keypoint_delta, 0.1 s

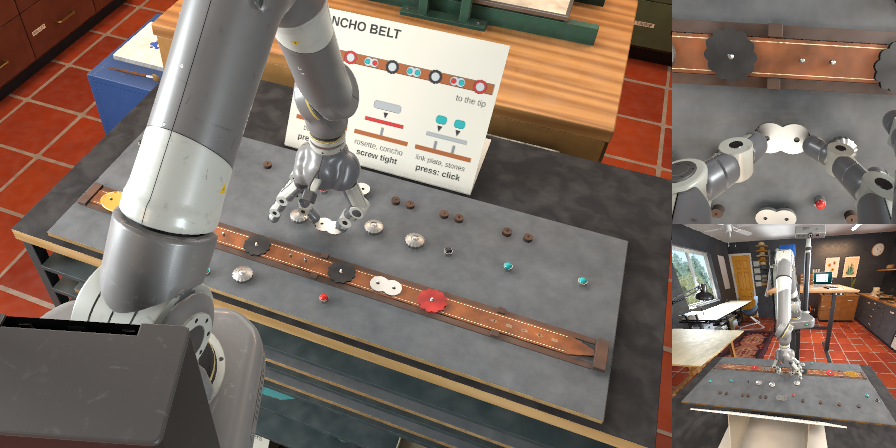R -9 891 862, 1 100 1, -93 0 37, 32, tips 0 -28 176, 30 97 176, 0 28 179, -30 94 176. Base. Camera 958, 0 73 69, 100 -1 0

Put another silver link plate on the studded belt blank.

R469501481485499504512499493t500506498i500500500m500489497r500500500 B500500500
